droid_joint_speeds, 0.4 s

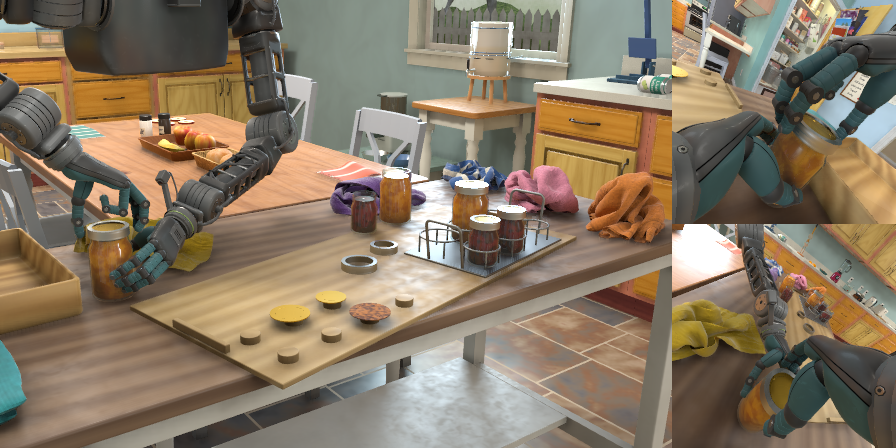R joints 72 104 -110 132 103 -33 -59, 281 -326 123, 0 1 -100, 42 91 1, 80, tips 14 -1 124, 24 94 125, 7 94 125, -10 41 61. L joints 17 -2 -73 76 33 -14 54, 285 -324 48, -37 -81 -45, -90 43 -2, 67, tips 15 -7 124, 21 -89 126, 4 -88 126, -12 -86 122. Torso joints 465. Base. Camera 1327 -977 496, -61 73 -30, 77 64 1

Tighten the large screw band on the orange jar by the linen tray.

[0.04, -0.07, 0.03, -0.08, 0.19, -0.20, -0.36, 0.16, 0.000, 0.000, 0.000, 0.000, 0.000, 0.000, 0.000, 0.000, 0.000, 0.000, -0.001, 0.007, 0.00, 0.00, 0.00, 0.00, 0.00, 0.00, 0.00, 0.46, 0.000, 0.000, 0.000, 0.000, 0.000, 0.000, 0.000, 0.000, 0.000, 0.000, 0.000, 0.000, 0.000, 0.000, 0.000, 0.000]
